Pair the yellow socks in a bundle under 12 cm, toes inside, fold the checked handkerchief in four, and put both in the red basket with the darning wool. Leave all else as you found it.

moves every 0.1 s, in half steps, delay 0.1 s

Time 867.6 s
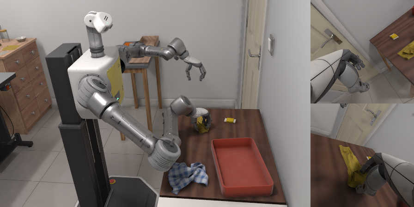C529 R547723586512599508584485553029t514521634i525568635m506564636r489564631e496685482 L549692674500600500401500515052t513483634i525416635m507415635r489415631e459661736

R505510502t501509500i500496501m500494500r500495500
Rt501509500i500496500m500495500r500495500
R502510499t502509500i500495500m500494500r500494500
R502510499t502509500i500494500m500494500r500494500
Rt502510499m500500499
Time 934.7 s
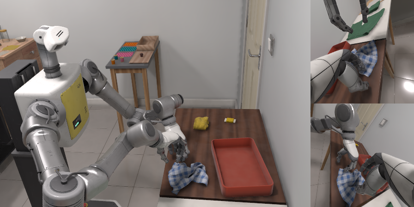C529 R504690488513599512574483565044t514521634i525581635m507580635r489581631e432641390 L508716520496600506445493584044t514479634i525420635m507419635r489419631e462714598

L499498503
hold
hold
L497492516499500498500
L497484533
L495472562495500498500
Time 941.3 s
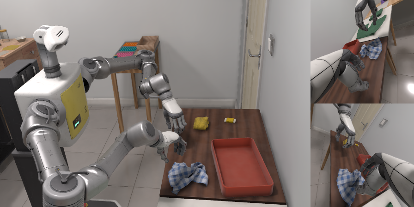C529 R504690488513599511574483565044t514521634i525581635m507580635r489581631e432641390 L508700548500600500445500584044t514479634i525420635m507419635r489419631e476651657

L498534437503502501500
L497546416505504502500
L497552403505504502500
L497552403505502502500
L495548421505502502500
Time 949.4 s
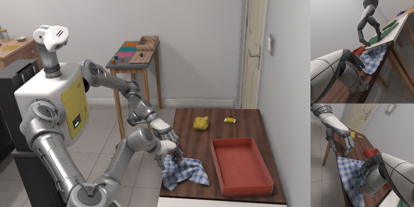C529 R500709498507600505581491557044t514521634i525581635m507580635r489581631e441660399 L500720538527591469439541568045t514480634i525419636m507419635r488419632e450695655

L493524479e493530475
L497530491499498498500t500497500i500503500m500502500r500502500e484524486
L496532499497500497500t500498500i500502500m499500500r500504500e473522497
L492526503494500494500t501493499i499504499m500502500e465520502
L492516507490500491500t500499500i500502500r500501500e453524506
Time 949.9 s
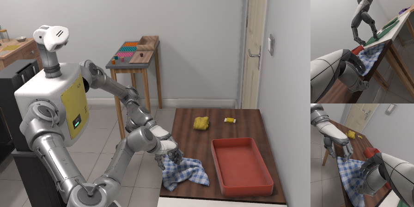C529 R500709498507600505581491557044t514521634i525581635m507580635r489581631e441660399 L499727533530590468438543566041t514477634i525421636m506420635r489421632e445704650

L491508510487500488500t500498500i500502500m500501500r500502500e441528507
L491508510484500486500t500492499i500506499m500504499r500504500e434530505
L489508510484500486500t501484497i499511498m500506499r500505500e428532501
L489508510484500486500t500502500i500501500m500503500r500499500
L489508510486500486500t499502501i500502500r500499500
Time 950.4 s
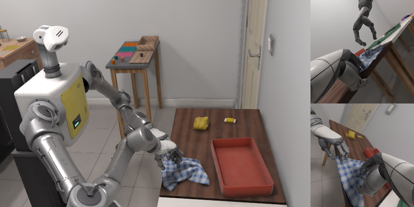C529 R500709498507600505581491557044t514521634i525581635m507580635r489581631e441660399 L498728534538583459443556560029t516468633i525424635m506422635r489426632e432710651

L491508510487500488500t499500501i500504500m500502500r500503500
L493504509490500491500t500494499i499506499
L496500506t500493499i499507499m500503499r500504500
L497498503t500497499m500503499r500503500
L499494503499500498500t499499500
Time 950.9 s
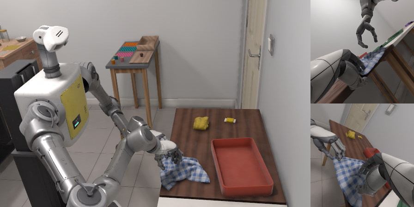C529 R500708498507600505581491557044t514521634i525581635m507580635r489581631e441660399 L496729536545575451449567554025t516465633i525425635m506424635r489429632e416716649

L497492503t499500500m500502500
L497492503t499499500i500504499
L496490501t500497499i500503499m500502500r500501500
L500490500t500496499i500503500m500502500
L500490500t500495499i500503500m500502500r500501500
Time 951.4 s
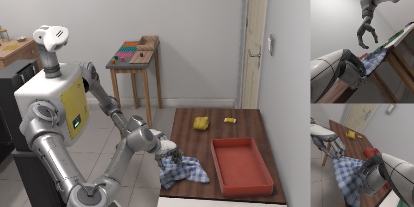C529 R500709498507600505581491557044t514521634i525581635m507580635r489581631e441660399 L496727537546574451450567554018t516463633i524432634m506427635r489431632e416716649

L502492499t499504502i501498501m500501501r500503500
L501490497t499503502i501501501m500503501r500505500
L501490497t500502502i500502501m500504501r500506500
L499492498t500498501i500504500m500505500r500506500
Lt501496500i500505500m500506500r500506500
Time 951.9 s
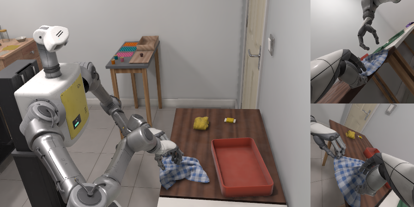C529 R500709498507600505581491557044t514521634i525581635m507580635r489581631e441660399 L496725536546574451449567554016t516464634i525434635m506431636r489436632e418715650

Lt501495500i500505500m500506500r500506500
Lt501495500i500505500m500506500r500506500
Lt501496500i500505500m500506500r500506500
Lt501496500i500505500m500506500r500505500
Lt501496500i500505500m500506500
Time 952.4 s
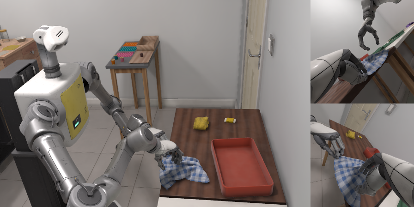C529 R500709498507600505581491557044t514521634i525581635m507580635r489581631e441660399 L496725536546574451449567554001t517457634i525441636m506440636r489445632e418715650

Lt501496500i500506499m500506499
Lt501495500i500506499m500506499
Lt501495499i499504499m500503499
Lt502486495i497508497m500505497
Lt503477491i496512495m499508496
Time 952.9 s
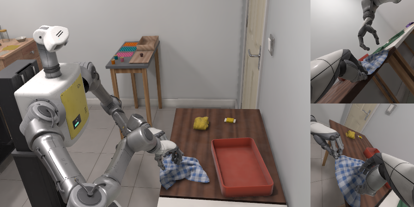C529 R500709498507600505581491557044t514521634i525581635m507580635r489581631e441660399 L496725536546574451450567554000t517456636i526446636m507445636r489449632e418715650

Lt503476490i496513494
Lt502478491
Lt502478491
Lt502479491
L501492502503502503500t502478491
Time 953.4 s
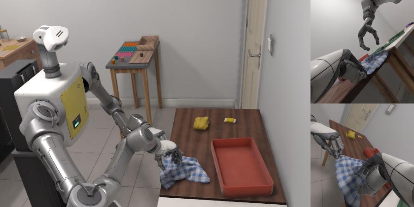C529 R500709498507600505581491557044t514521634i525581635m507580635r489581631e441660399 L496725536546574451450567554000t518453635i523444636m506447636r489449632e418715650

L504482505507504508500t502479491
L512474517513506512500t502479491
L520470533518508515500t502479491
L525474552521508516500t502479491
L528484566521510516500t502479491
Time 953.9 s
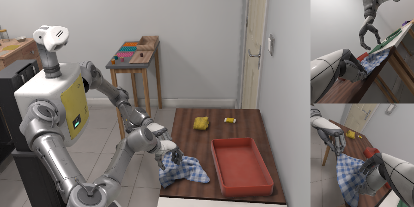C529 R500709498507600505581491557044t514521634i525581635m507580635r489581631e441660399 L498721539538581456447559561000t518453635i523444636m506448635r489449632e433703658

L530490572518510515500t502479491
L530492572518510515500t502479491
L527492563515508512500t502479491
L521494546512506509500t502479491
L511494524t502479491m500506497
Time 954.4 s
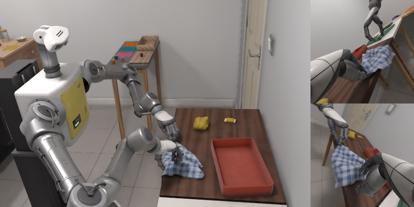C529 R500709498507600505581491557044t514521634i525581635m507580635r489581631e441660399 L506719557524591467446541574000t518453635i523444636m506448635r489449632e446673672

L503496509t502479491
Lt502479491
Lt502479491
Lt502479491
Lt502479491
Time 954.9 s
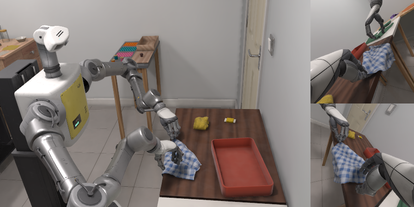C529 R500709498507600505581491557044t514521634i525581635m507580635r489581631e441660399 L507719560522592469447538575000t518453635i523444636m506448636r489449632e447667674

Lt502479491
Lt502479491
R498500501 Lt502479491
R496504506497504503500 Lt502479491
R490510514495508508500 Lt502479491
R487520528491512516500 Lt502479491
R484530538489516521500 Lt502479491
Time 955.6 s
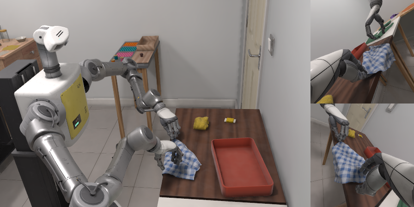C529 R499710499505600503583494555044t514521634i525581635m507580635r489581631e443661401 L507719560522592469447538575000t518453635i523444636m506448636r489449632e447668674

R485534535488516519500 Lt502479491
R488534526490512512500 Lt502479491
R492532513496506506500 Lt502479491
R495534504 Lt502479491
R497532499 Lt502479491
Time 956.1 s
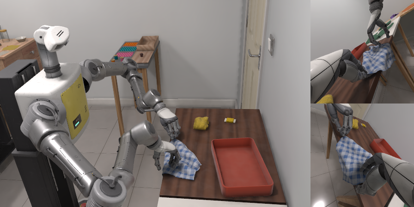C529 R496718506491600495588510546044t514521634i525581635m507580635r489581631e452667411 L507719560522592469447538575000t518453635i523444636m506448636r489449632e447668674

R499524498500500500500 L499498498501500502500t502479491
R511514496 L505500496t502479491
R525504493 L512500493503500501500t502479491
R538500488i500501501 L521500488504498501500t502479491
R548500485m500502501 L527500486505498502500t502479491
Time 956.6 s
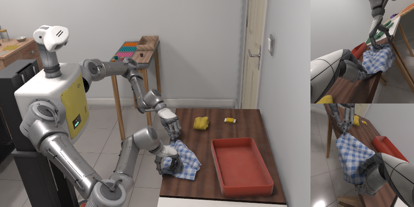C529 R498723506491599495588510546043t514521634i525579635m507579635r489581631e452670412 L508719560521593470446537576000t518453635i523444636m506448636r489449632e449667673

R551500483e512482504 L529500485503498503500t502479491
R550502484e512484504 L527498486503498503500t502479491
R550502484i500503501e513484506 L529498487503496503500t502479491e536490481
R550502484 L528500488505496502500t502479491
R544502486 L526498489t502479491
